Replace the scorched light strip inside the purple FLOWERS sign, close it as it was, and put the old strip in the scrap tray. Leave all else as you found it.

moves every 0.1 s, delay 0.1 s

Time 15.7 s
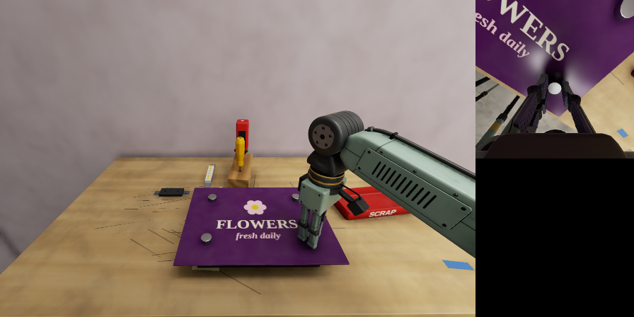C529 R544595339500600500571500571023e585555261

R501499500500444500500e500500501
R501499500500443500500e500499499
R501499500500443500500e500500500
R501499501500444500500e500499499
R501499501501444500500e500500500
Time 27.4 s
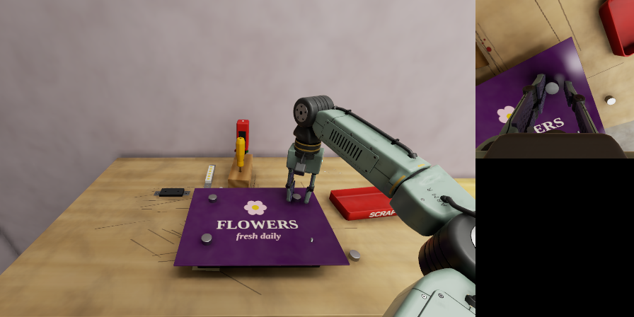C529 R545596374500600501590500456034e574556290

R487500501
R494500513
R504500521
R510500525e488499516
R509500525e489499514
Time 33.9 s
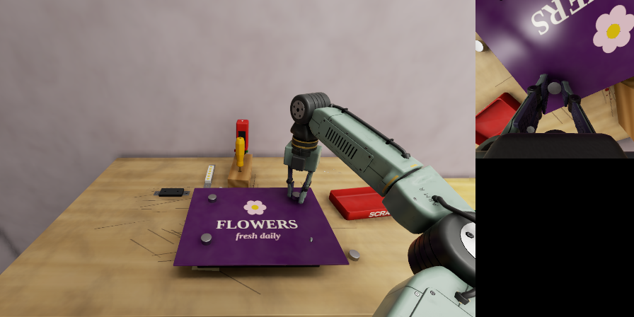C529 R544595375500600500408500540023e572559293

R500501500500467500500
hold
R500500501500498500500
hold
hold
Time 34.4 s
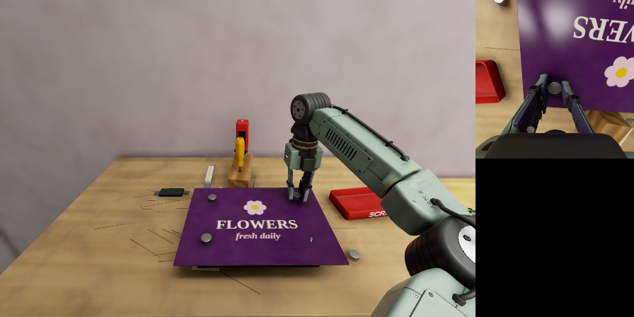C529 R544595376500600499400500491023e572560294

R500491501
R500484501501503500500
R500486503501510500500
R500493506500519500500
R500499510499530500500e492492507
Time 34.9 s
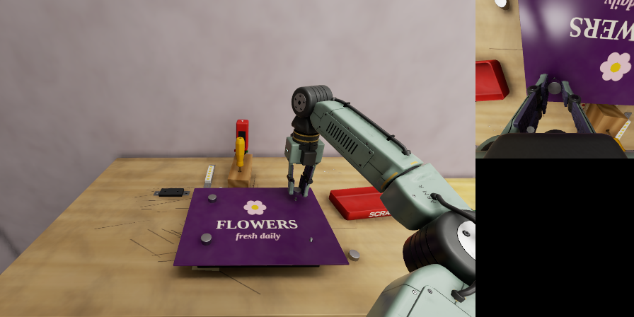C529 R544590376500600500400500497023e571558295

R499501513500539500500e491491508
R499501514500544499500e490493509
R500501515500546499500e490495509
R500501516501546500500e490495510
R500500516501546500500e489495511
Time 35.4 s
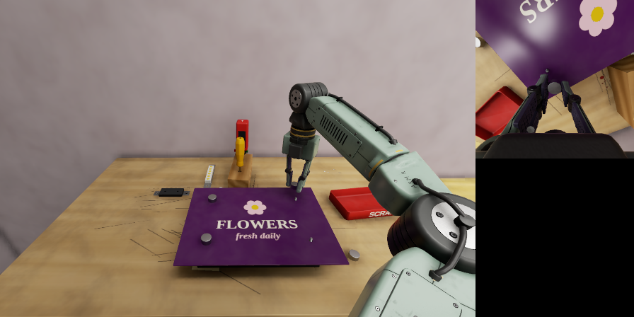C529 R544590383500600499422500562023e566555300

R499500515500546500500e488496511
R499501515500546500500e488497511
R500502515500546500500e488497511
R500501515500546499500e487497511
R499500515500546499500e486498511
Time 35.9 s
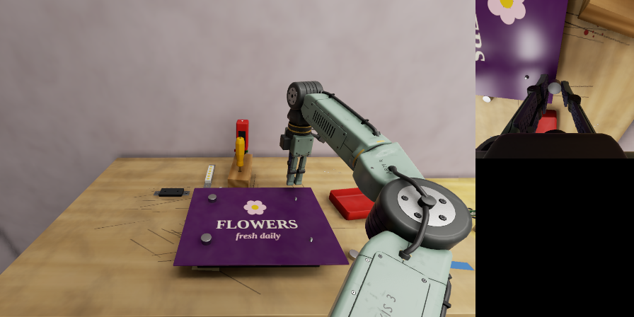C529 R544591391499600500495500600023e560553305

R499500515501546500500e487498511
R500501515501546500500e486499512
R500501515500546500500e484499512
R500501515500545500500e483500513
R499502514500543499500e483501512
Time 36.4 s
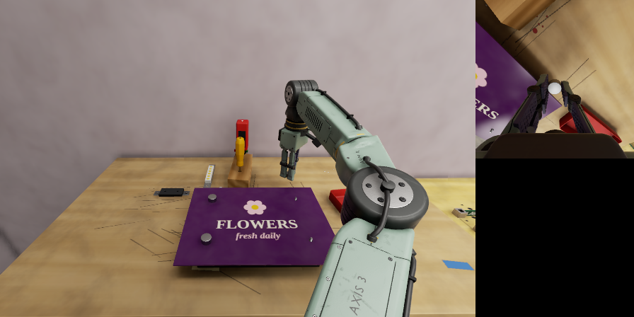C529 R544591399500600500571501570023e552552312

R500506511500534499500e488503509
R500511509500525500500
R500523505501514500500
R500534502501506500500
R500537500500502500500
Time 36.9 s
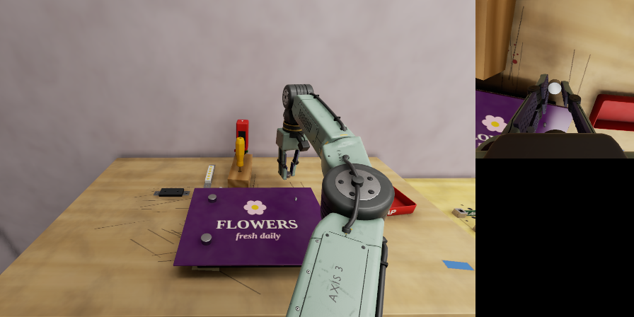C529 R544596405500600500598500522023e548555316

R500533500e509513498
R500525500
R500515500500500500517
R500508499
hold
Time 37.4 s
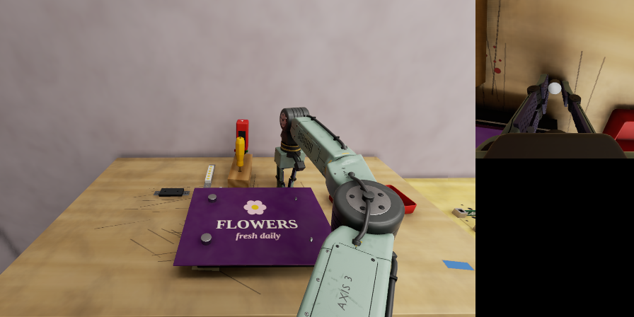C529 R544612405500600500598500520024e552562315

hold
hold
hold
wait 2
R500489501
R500477501
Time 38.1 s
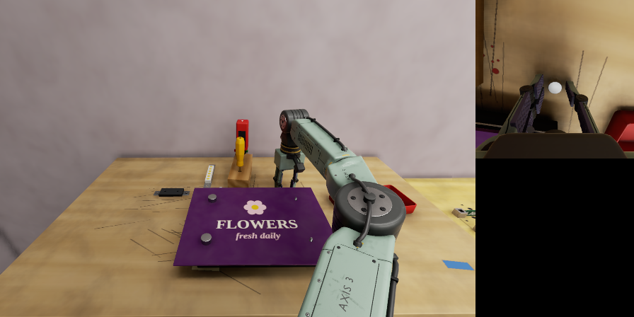C529 R544612404500600500598500520040e553562315

R500464500
R499458499e486480502
R497461498500502500500e487480502
R493469496500506500500e491484500
R482483492500515500500e500488495
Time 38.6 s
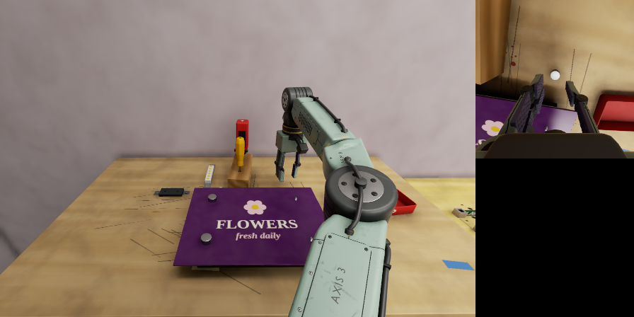C529 R543595404500600500598500519040e547554316

R471492486500525500500
R461497481500534500500
R456498478500538500500e509488488
R453500477499540501500e505486489
R453500476499541501500e502488493
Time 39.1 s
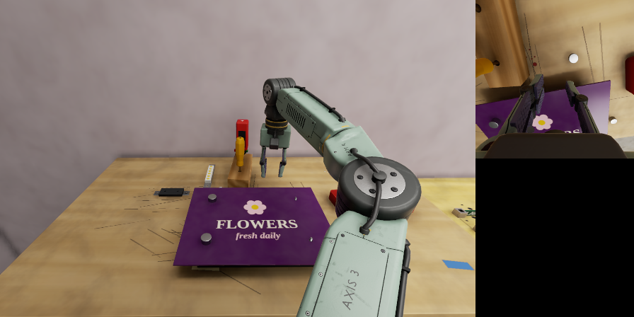C529 R527590397501600501596500472040e550548311

R453501476499542501500e501497498
R452501477500542500500e498499500
R453500477500542500500e496502504
R452499477500541501500e494500505
R455500478499539501500e493503507
